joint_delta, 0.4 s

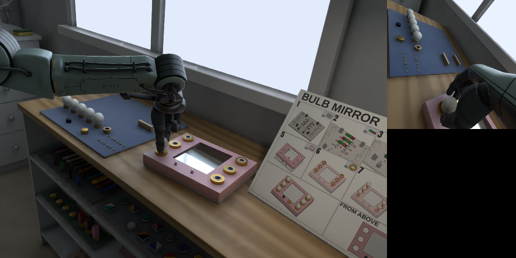R joints 32 9 83 36 -81 -76, 532 -141 77, 0 0 -100, 75 66 0, 41, tips 19 26 149, 31 86 150, 8 86 150, -13 49 79. Torso joints 756. Base. Camera -21 -716 498, 69 58 -43, 67 -74 9

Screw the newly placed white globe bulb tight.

R476642296482314151499t500500500i500500500m500500500r500500500 B500500500
